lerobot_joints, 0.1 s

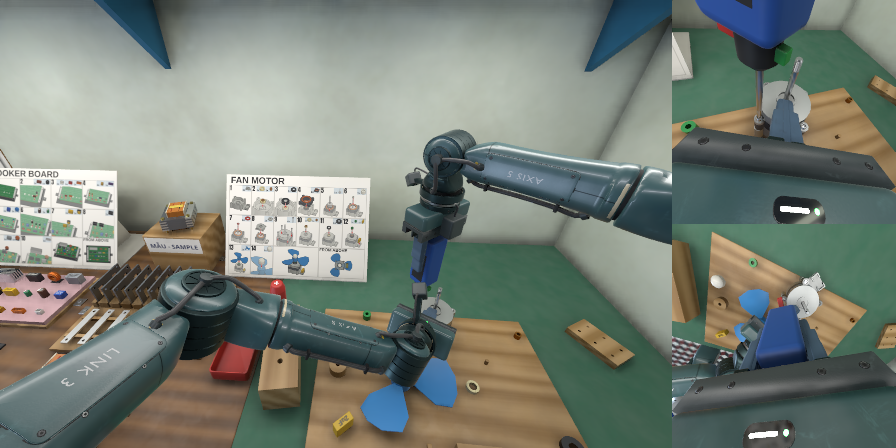R joints 97 28 -95 76 -84 90 14, 542 -148 239, 0 -1 -100, 57 -82 1, 42. L joints 72 -5 -112 76 2 -52 99, 531 -178 98, 78 -45 -44, -50 -86 -1, 0. Torso joints 437. Base. Camera 113 6 587, 84 4 -54, 5 -100 0
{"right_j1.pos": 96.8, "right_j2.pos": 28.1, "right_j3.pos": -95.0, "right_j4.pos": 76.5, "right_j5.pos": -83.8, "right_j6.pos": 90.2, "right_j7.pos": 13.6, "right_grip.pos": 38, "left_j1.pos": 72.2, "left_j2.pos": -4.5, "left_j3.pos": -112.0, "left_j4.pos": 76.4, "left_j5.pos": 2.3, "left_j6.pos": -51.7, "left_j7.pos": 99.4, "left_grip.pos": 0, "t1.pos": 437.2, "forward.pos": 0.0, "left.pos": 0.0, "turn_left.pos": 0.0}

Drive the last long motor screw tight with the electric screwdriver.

{"right_j1.pos": 96.1, "right_j2.pos": 27.9, "right_j3.pos": -95.2, "right_j4.pos": 75.3, "right_j5.pos": -83.9, "right_j6.pos": 89.6, "right_j7.pos": 12.7, "right_grip.pos": 29, "left_j1.pos": 71.2, "left_j2.pos": -5.4, "left_j3.pos": -113.1, "left_j4.pos": 73.7, "left_j5.pos": 5.8, "left_j6.pos": -49.5, "left_j7.pos": 97.9, "left_grip.pos": 0, "t1.pos": 435.5, "forward.pos": 0.0, "left.pos": 0.0, "turn_left.pos": 0.0}
